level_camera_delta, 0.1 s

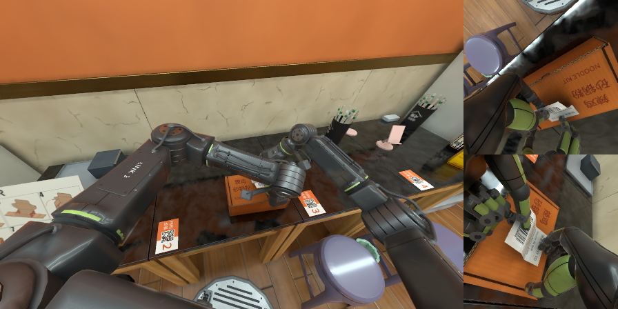R 156 505 405, 17 98 11, -99 17 3, 62, tips 15 8 125, 21 86 125, 4 85 125, -12 86 122, -27 88 109. L 128 482 329, -9 51 86, -28 -84 47, 0, tips 15 -40 124, 17 -49 125, 6 -45 63, -10 -43 56, -22 -42 51. Base. Camera 614, 0 70 72, 100 0 0

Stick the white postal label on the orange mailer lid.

R501507500500500500501t500500500i500500500m500500500r500500500l500500500 L501506497t505480492i504517492m500500500r500500500l501501501 B500500500
